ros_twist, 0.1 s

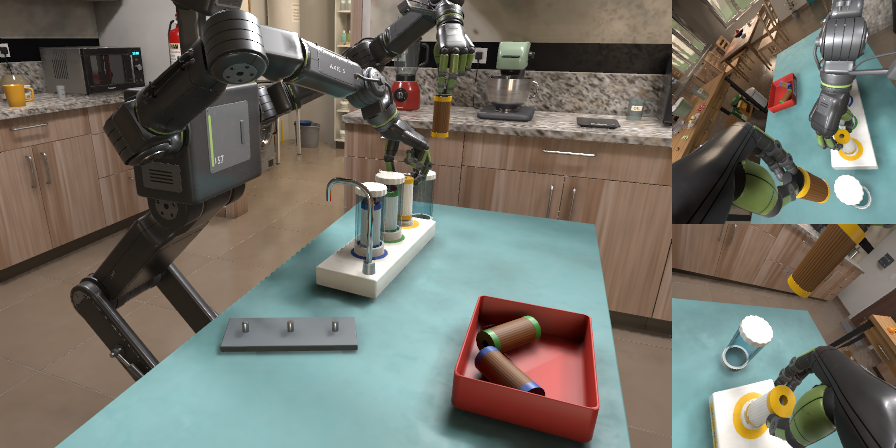R 500 72 140, -1 0 -100, 75 66 -1, 31, tips 15 23 124, 24 68 126, 6 70 125, -10 43 56, -22 42 51. L 543 200 324, 0 -1 -100, -42 91 -1, 6, tips 15 -32 124, 24 -53 125, 6 -54 125, -10 -43 56, -22 -42 51. Base. Camera 782 -960 432, -37 86 -35, 92 40 1

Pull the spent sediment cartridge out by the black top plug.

right_twist: {linear: {x: 0.000, y: 0.000, z: 0.000}, angular: {x: 0.00, y: 0.00, z: 0.00}}
right_gripper: {position: 0.016}
right_thumb: {thumb_x: -0.001, thumb_y: -0.071, thumb_z: 0.019}
right_index: {index_x: 0.010, index_y: 0.034, index_z: 0.011}
right_middle: {middle_x: -0.006, middle_y: 0.027, middle_z: 0.007}
right_ring: {ring_x: 0.000, ring_y: 0.000, ring_z: 0.000}
right_little: {little_x: 0.000, little_y: 0.000, little_z: 0.000}
left_twist: {linear: {x: 0.000, y: 0.000, z: 0.000}, angular: {x: 0.00, y: 0.00, z: 0.00}}
left_gripper: {position: 0.000}
left_thumb: {thumb_x: 0.000, thumb_y: 0.000, thumb_z: 0.000}
left_index: {index_x: 0.000, index_y: 0.000, index_z: 0.000}
left_middle: {middle_x: 0.000, middle_y: 0.000, middle_z: 0.000}
left_ring: {ring_x: 0.000, ring_y: 0.000, ring_z: 0.000}
left_little: {little_x: 0.000, little_y: 0.000, little_z: 0.000}
cmd_vel: {linear: {x: 0.000, y: 0.000}, angular: {z: 0.00}}
